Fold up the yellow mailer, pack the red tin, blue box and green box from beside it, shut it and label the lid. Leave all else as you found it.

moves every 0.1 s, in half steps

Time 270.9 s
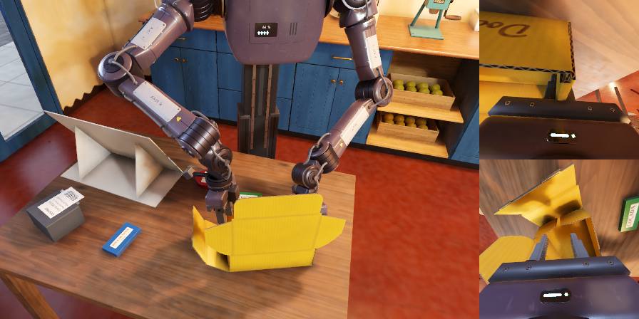C540 R491684397512599489530507595045e424596444 L551711396505588453600500510009e606627482

R490476500494534488500
R490476500494534488500
R490476498496534488500
R486478497496536488500
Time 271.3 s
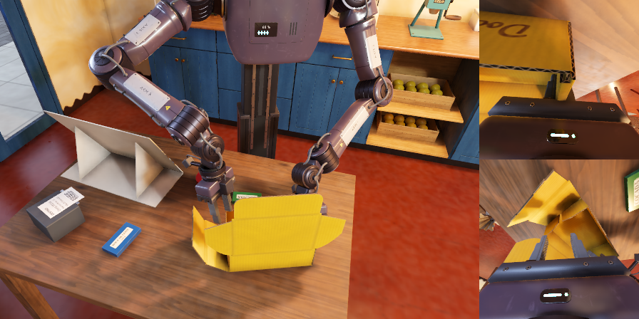C540 R489678397517597481554507584045e417594450 L551711396505588453600500510009e606627482

R484480497494536488500
R480482495494534488500
R474486491494534488500
R465492487494534488500
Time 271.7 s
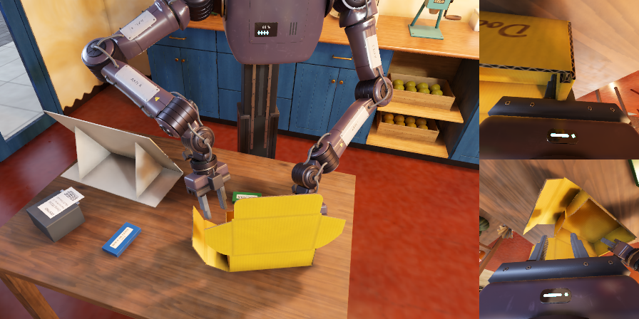C540 R484674396519594472575505566045e411591457 L551711396505588453600500510009e606627482

R455498482494534488500e471476529
R445504480494534488500
R441506476494534488500
R439506476494536488500
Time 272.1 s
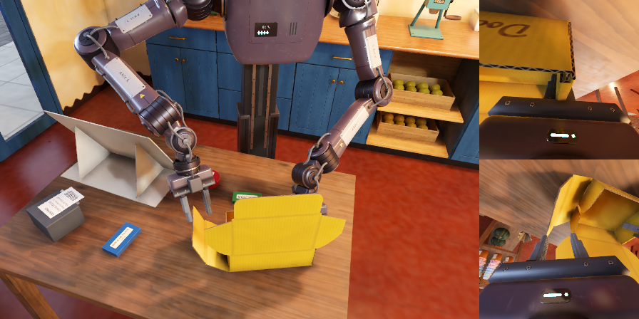C540 R472674392518591462590500544045e405586464 L551711396505588453600500510009e606627482

R439506476494536488500 L504516498492498500500
R439506476494534488500
R443518478494532488500
R453538482496528488500
